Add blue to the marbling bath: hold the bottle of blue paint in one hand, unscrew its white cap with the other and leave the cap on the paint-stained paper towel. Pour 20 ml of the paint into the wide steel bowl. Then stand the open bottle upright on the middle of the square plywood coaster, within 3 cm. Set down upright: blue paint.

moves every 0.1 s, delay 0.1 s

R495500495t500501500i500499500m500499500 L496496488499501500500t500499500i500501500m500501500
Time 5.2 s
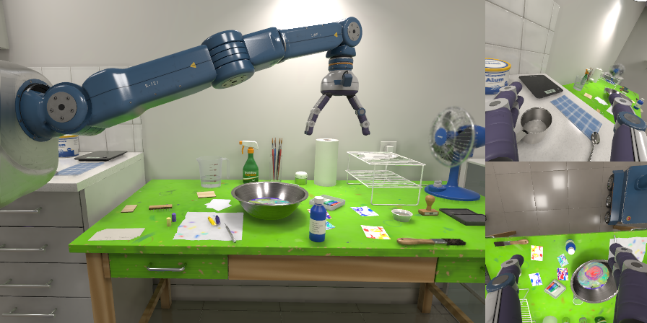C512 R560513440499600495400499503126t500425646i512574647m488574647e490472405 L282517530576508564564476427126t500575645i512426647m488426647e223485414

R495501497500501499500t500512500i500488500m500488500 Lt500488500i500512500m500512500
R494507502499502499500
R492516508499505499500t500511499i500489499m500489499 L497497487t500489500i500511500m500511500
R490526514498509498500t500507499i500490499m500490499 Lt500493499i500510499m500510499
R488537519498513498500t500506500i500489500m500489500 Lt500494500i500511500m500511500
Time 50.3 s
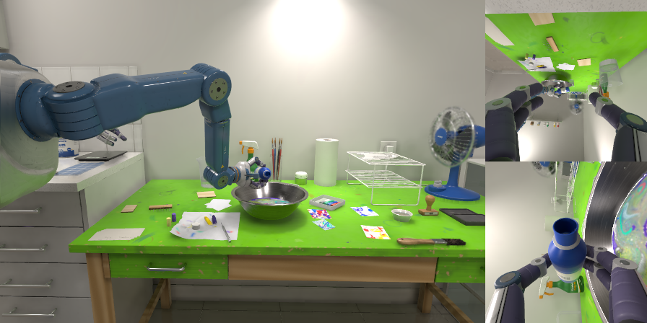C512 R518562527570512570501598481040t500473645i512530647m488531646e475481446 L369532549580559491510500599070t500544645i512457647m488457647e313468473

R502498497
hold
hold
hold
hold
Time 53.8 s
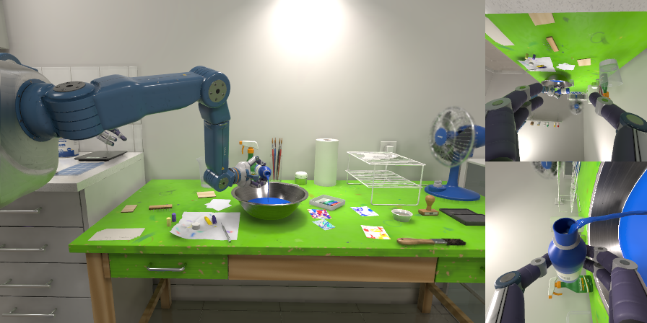C512 R518561527571506571500600491040t500473645i512530647m488530646e474483448 L369532549580559491510500599070t500544645i512457647m488457647e313468473

hold
hold
hold
hold
hold
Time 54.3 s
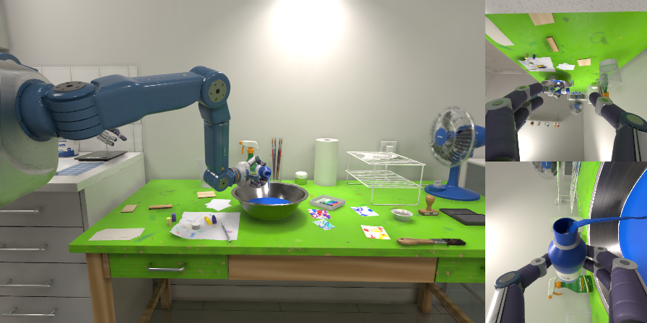C512 R518561527571506571500600491040t500473645i512530647m488530646e474483448 L369532549580559491510500599070t500544645i512457647m488457647e313468473

hold
hold
hold
hold
R501497496500499500500
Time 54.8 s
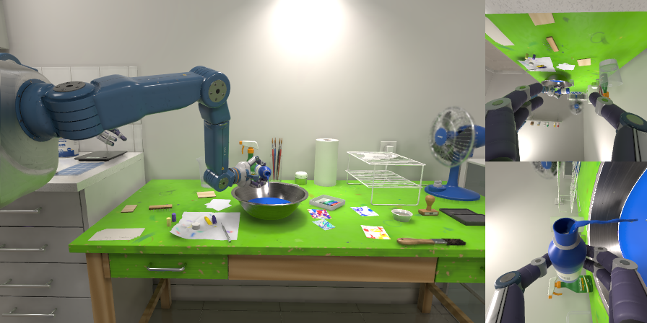C512 R518561527571506571500600491040t500473645i512530647m488530646e474483448 L369532549580559491510500599070t500544645i512457647m488457647e313468473

hold
hold
R502498497
hold
hold
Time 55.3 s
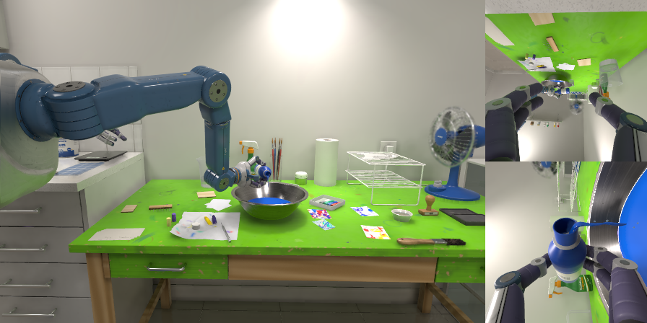C512 R518561527570506571500600491040t500473645i512530647m488530646e475483447 L369532549580559491510500599070t500544645i512457647m488457647e313468473

hold
hold
hold
hold
R501498497498500499500
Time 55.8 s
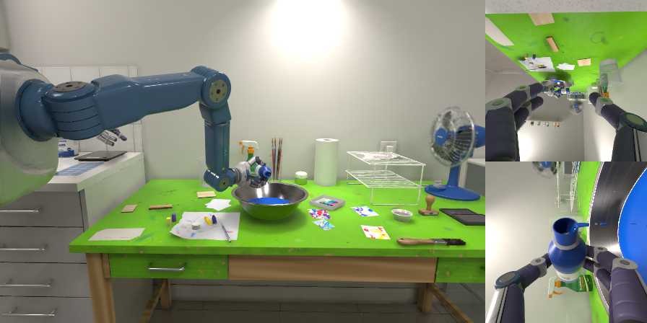C512 R518561527570506571500600491040t500473645i512530647m488530646e475483447 L369532549580559491510500599070t500544645i512457647m488457647e313468473

R501499496497500499500
R502500496494501499500
R502501496490501498500
R501500496487500497500
R501498495484500497500
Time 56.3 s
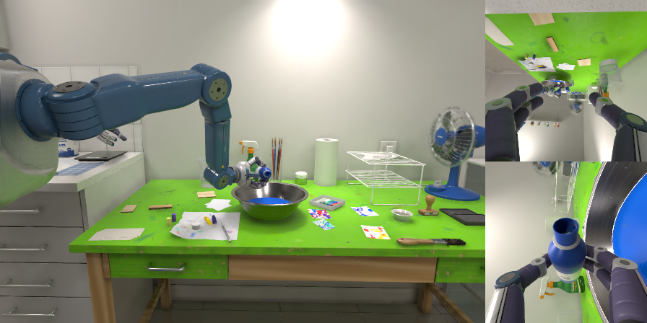C512 R518562526571513570502598479040t500473645i512530647m488530646e475482446 L369532549580559491510500599070t500544645i512457647m488457647e313468473

R502492493482500497500
R503488492481500497500
R503487491481500497500
R503487491481500496500
R503488491481500496500
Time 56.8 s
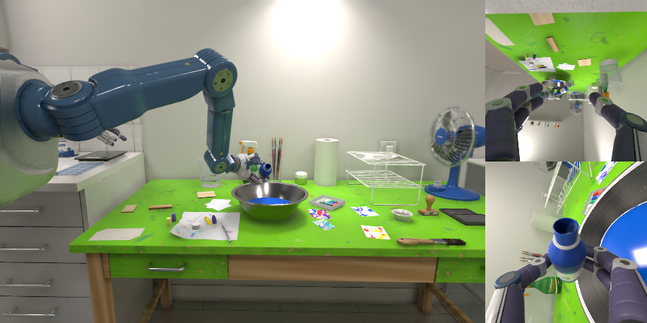C512 R518559524571532562507585448040t500473645i512530647m488530646e479475437 L369532549580559491510501599070t500544645i512457647m488457647e313468473

R503489491481500497500
R503489491481500496500
R501489491482500496500
R497489495483499495500
R492489501484497495500
